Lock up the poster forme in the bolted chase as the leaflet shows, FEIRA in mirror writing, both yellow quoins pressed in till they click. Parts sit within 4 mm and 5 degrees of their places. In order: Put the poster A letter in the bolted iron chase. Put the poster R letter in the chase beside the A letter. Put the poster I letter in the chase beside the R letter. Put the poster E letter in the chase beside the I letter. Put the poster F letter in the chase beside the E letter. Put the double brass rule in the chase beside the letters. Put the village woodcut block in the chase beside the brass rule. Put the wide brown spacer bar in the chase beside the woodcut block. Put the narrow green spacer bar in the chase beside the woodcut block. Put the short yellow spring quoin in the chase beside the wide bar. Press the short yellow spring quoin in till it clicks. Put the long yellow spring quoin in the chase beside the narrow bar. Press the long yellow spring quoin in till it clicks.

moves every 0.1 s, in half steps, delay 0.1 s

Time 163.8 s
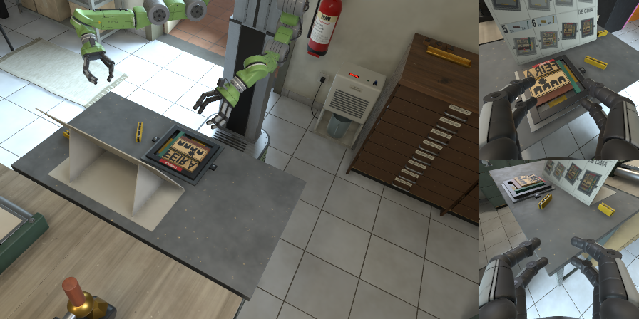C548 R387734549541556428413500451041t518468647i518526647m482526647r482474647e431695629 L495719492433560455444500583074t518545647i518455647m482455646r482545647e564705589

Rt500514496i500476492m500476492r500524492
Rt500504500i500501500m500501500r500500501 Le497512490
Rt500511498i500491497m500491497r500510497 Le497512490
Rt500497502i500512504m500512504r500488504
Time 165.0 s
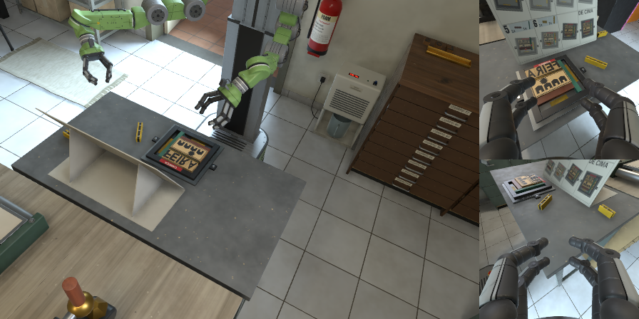C548 R387733547542556429414500449031t518476646i518523646m482524646r482476647e428695627 L496719492434560454443500582074t518545647i518455647m482455646r482545647e562706590

B513456539
B516450545
B518445549
B519441553
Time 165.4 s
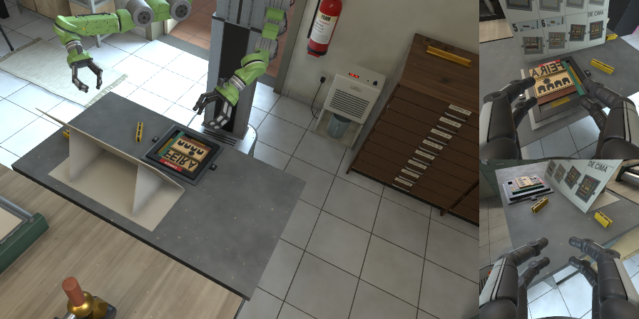C548 R380734533550556434420500440031t518476646i518523646m482524646r482476647e413695618 L495719491440560447434500575074t518545647i518455647m482455646r482545647e550706596

B520439555
B520439555
B520440554
B518443552
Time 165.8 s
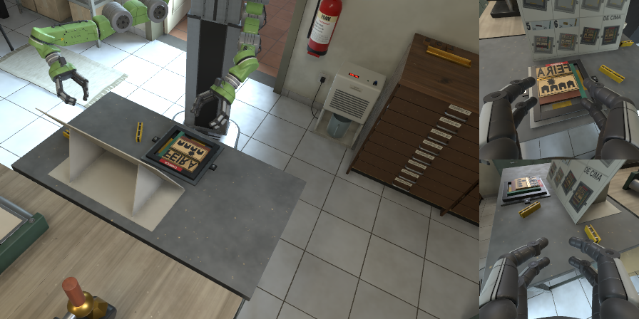C548 R374734513560556442431500428031t518476646i518523646m482524646r482476647e393695601 L494719489449560438423500564074t518545647i518455647m482455646r482545647e532706601

B517446549
B515451544
B513458538
B510466530
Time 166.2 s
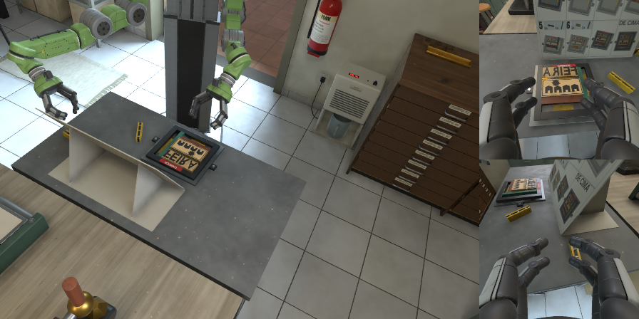C548 R371734492568556453443500418031t518476646i518523646m482524646r482476647e376695581 L494719488460560431414500550074t518545647i518455647m482455646r482545647e512706605

B508475522
B505484514
B502493507
hold
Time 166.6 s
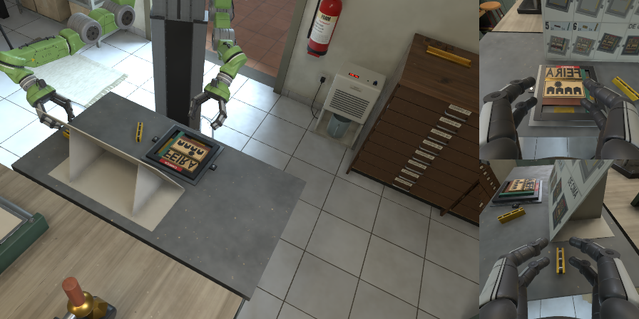C548 R371734484571556457448500415031t518476646i518523646m482524646r482476647e372695575 L493719487464560429411500545074t518545647i518455647m482455646r482545647e507706605

hold
hold
hold
hold
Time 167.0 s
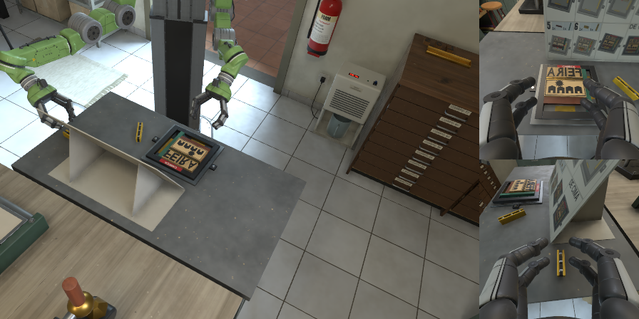C548 R372733484571556457448500415031t518476646i518523646m482524646r482476647e371695574 L495719487464560428411500545074t518545647i518455647m482455646r482545647e507706605

R502516497
R508530496
R512538494
R512538494
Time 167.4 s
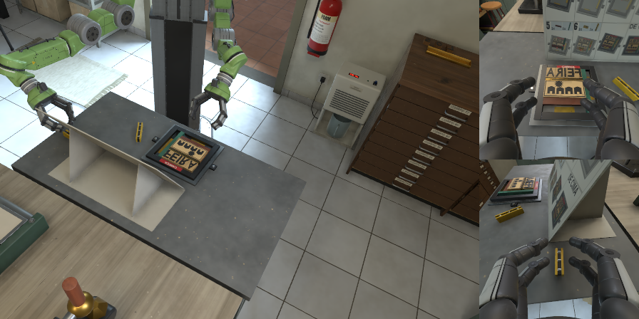C548 R372737483571556457448500414031t518476646i518523646m482524646r482476647e371696574 L494720487464560428411500545074t518545647i518455647m482455646r482545647e507706605

R512534496
R511528498
R507516500
hold
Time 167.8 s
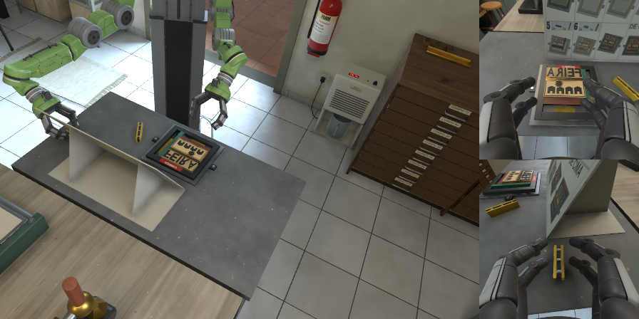C548 R374745481571556457448500414031t518476646i518523646m482524646r482476647e372698572 L494719487464560428411500545074t518545647i518455647m482455646r482545647e507706605

hold
hold
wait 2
R503496502
hold
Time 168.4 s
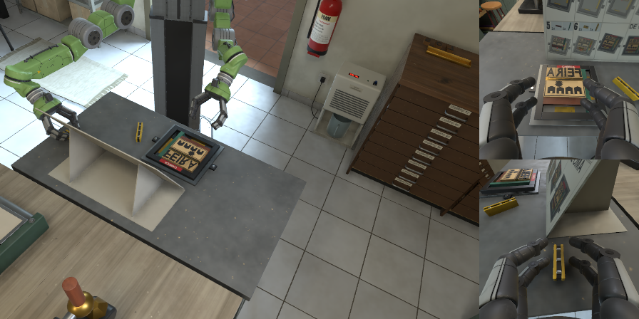C548 R375746481571556457448500415031t518476646i518523646m482524646r482476647e372699573 L494719487464560428411500545074t518545647i518455647m482455646r482545647e507706605

hold
hold
R502498501m500487499r500513499
Rm500480493r500520493
Rm500480492r500520492
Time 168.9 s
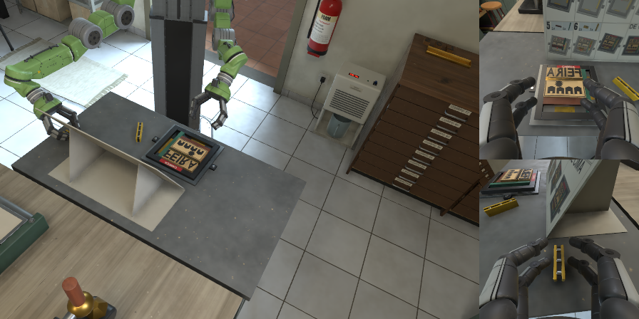C548 R375745481571556457448500415031t518476646i518523646m482518646r482482646e372699573 L494719487464560428411500545074t518545647i518455647m482455646r482545647e507706605

Rm500481491r500519491
Rm500481491r500519491
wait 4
R500484503
R502468504
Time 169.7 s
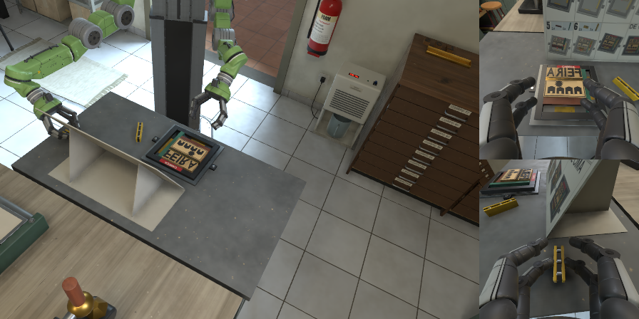C548 R375746481571556457448500415031t518476646i518523646m482514644r482485645e372699573 L494719487464560428411500545074t518545647i518455647m482455646r482545647e507706605

R503456507
R505452513500498500500
R514454529
R529460542502496501500
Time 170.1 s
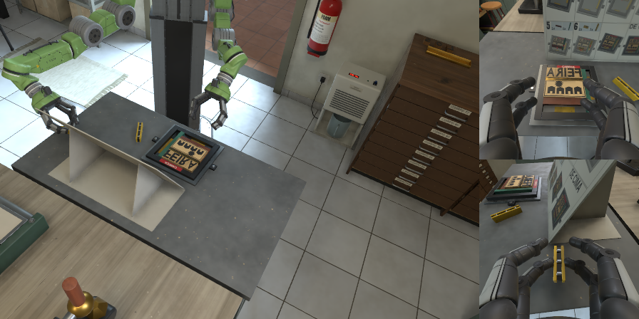C548 R375738482571556457448500415031t518476646i518523646m482514644r482485644e373697574 L494719487464560428411500545074t518545647i518455647m482455646r482545647e507706605

R557474541502494501500
R582484529500494500500
R599496519501494498500
R607502515500492497500
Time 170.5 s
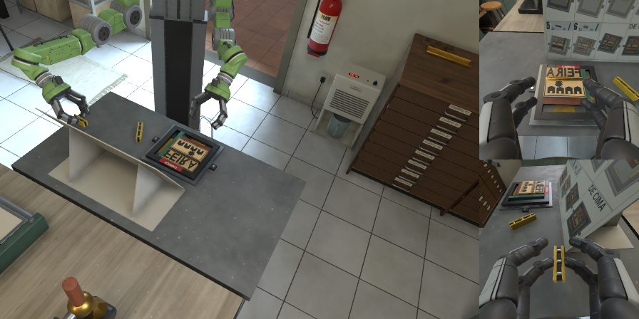C548 R386732489571557459450500413031t518476646i518523646m482514644r482485644e380699582 L494719487464560428411500545074t518545647i518455647m482455646r482545647e507706605

R602506511
R592506509498494499500
R574504506
R553502505501496498500
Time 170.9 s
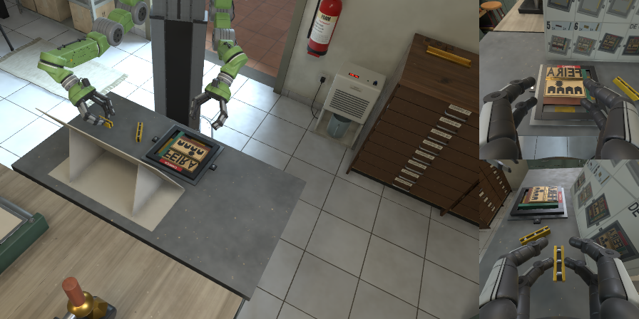C548 R407733491573556462454500411031t518476646i518523646m482514644r482485644e390703587 L494720487464560428411500545074t518545647i518455647m482455646r482545647e507706605

R527502504501498498500
hold
R500498503
hold
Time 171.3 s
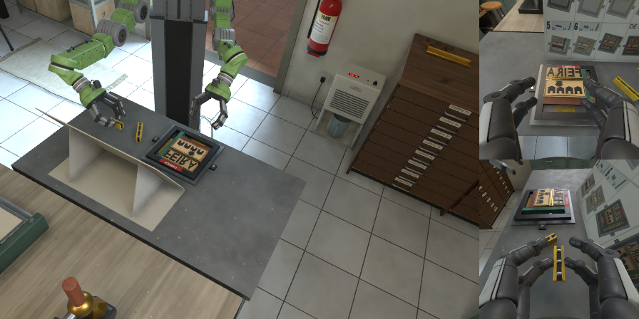C548 R414734492574556463455500411031t518476646i518523646m482514644r482485644e393704588 L494720487464560428411500545074t518545647i518455647m482455646r482545647e507706605

hold
hold
R502520501
R502540501
R502550501
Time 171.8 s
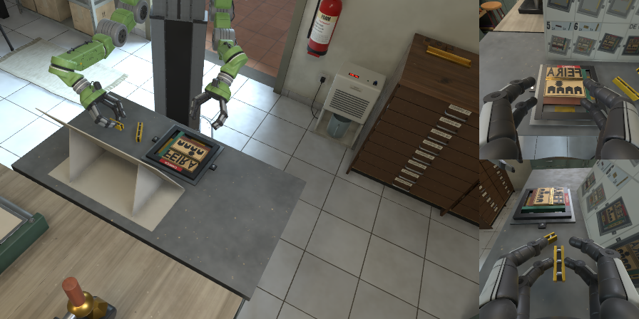C548 R414737492574556463455501411031t518476646i518523646m482514644r482485644e393704588 L494719487464560428411500545074t518545647i518455647m482455646r482545647e507706605

R500546500
R500530503
R500514503
R500504503
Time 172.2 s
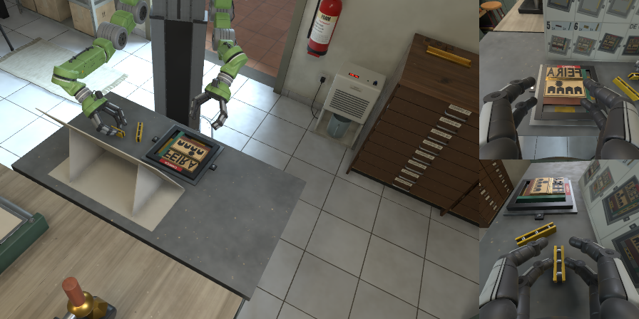C548 R414745492574556463455501411031t518476646i518523646m482514644r482485644e393707588 L494720487464560428411500545074t518545647i518455647m482455646r482545647e507706605

hold
R500498503500502500500
hold
hold
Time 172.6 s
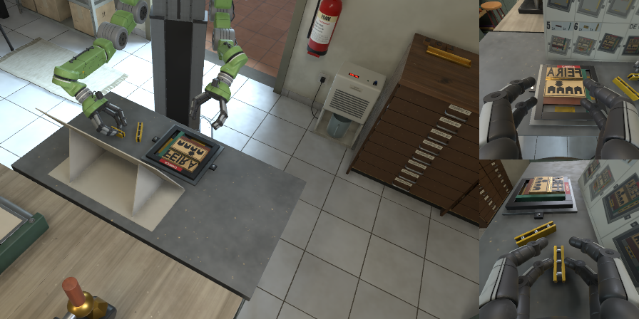C548 R414746492574556462454501411031t518476646i518523646m482514644r482485644e393708588 L494719487464560428411500545074t518545647i518455647m482455646r482545647e507706605

Rm500502499r500498499
Rm500510498r500489499
Rr500491498
Rm500511499r500489499
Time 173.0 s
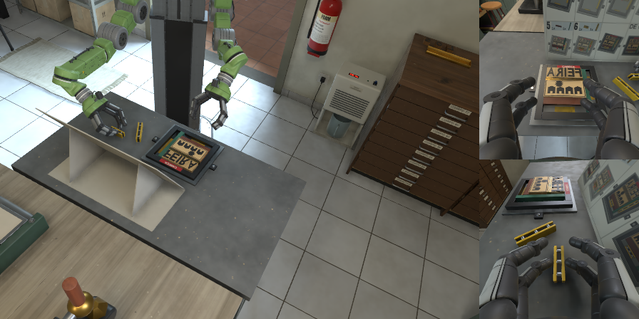C548 R414746492574556462454500411031t518476646i518523646m482519643r482480644e393708588 L494719487464560428411500545074t518545647i518455647m482455646r482545647e507706605

Rm500506502r500495502
Rm500502503r500499503
Rm500499503r500502503
Rm500498502
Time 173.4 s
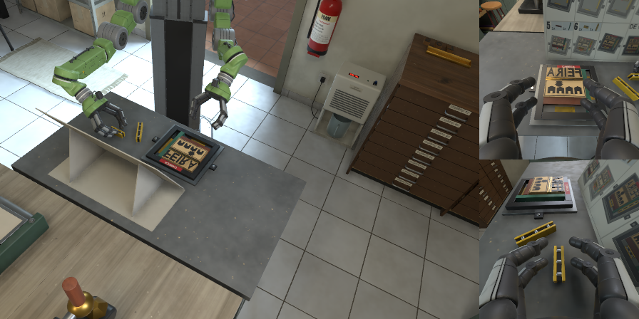C548 R414746492574556462454501411031t518476646i518523646m482526645r482474646e393708588 L494720487464560428411500545074t518545647i518455647m482455646r482545647e507706605

hold
Rm500499501
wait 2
R502484501t500494500i500507500m500506500r500494500 L485502504
R499468502t500488500i500512500m500511500r500489500 L467504506
